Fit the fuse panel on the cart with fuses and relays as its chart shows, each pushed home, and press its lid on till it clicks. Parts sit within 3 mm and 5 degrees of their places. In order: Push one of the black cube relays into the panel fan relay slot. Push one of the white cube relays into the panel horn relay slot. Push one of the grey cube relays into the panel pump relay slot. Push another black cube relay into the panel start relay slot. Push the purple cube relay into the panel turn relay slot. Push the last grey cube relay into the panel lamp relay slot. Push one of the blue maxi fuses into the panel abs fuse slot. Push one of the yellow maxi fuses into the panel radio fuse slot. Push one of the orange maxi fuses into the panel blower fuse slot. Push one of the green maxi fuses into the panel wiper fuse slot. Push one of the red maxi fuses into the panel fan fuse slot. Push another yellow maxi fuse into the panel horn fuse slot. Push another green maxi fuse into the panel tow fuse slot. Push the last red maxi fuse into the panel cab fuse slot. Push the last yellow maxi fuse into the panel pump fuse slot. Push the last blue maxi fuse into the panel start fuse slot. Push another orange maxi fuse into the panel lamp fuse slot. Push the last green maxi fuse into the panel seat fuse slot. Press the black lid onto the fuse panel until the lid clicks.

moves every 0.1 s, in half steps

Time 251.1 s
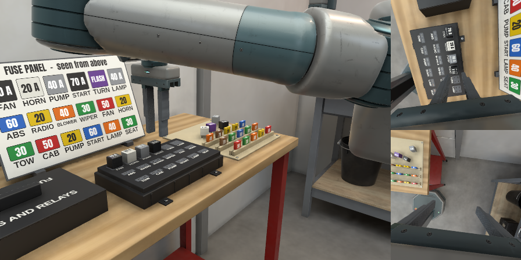C518 R613517552500600500565500576128e697458537 L478564447500600500422500563036e463494363

L564458601
L569478610500502500500
L571492615500506500500
L571504615502510501500
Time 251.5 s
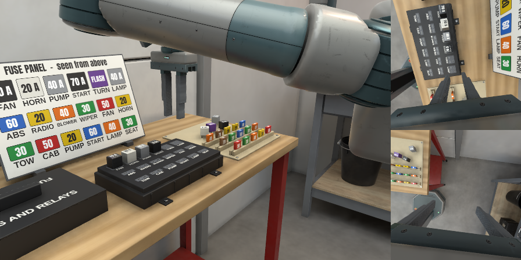C518 R613517552500600500565500576128e697458537 L488559465500600500423500563036e465489383

L572512613502512501500e529500629
L572520613502514501500e535508627
L570524613503516499500e541508624
L569528610503518499500e544522621
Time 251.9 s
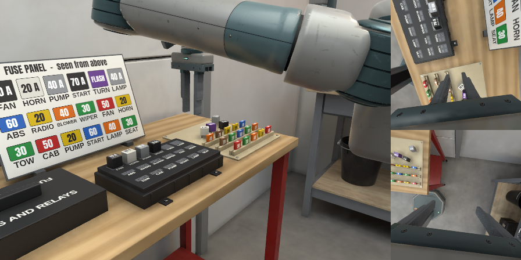C518 R613517552500600500565500576128e697457537 L500561484500600500428500569036e470489405

L565532604502518501500e548526614
L561536598502516501500e550530608
L554536586502512501500e548524592
L544536568503510499500e540526573
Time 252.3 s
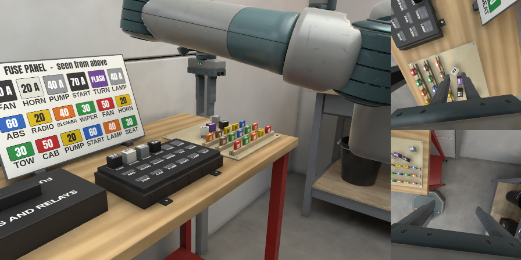C518 R613517553500600500565500576128e697457536 L510566500500600499434500575036e479493423

L531534547
L517530525
L508522510
L504512502
